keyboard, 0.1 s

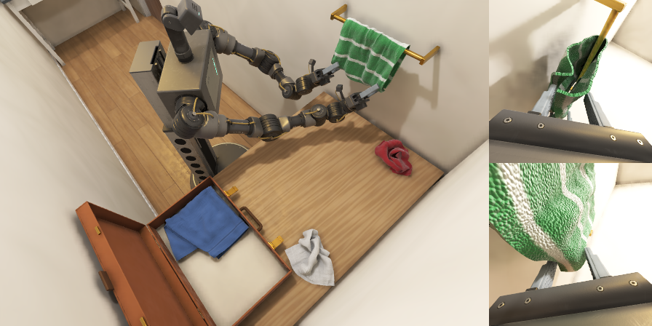R 419 833 769, 67 -74 -6, -65 -55 -53, 53. L 296 835 917, 67 -71 -22, -69 -47 -55, 53. Base. Camera 1927, -12 87 48, 99 14 0

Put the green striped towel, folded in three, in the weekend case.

R> r2 z3 L> r2
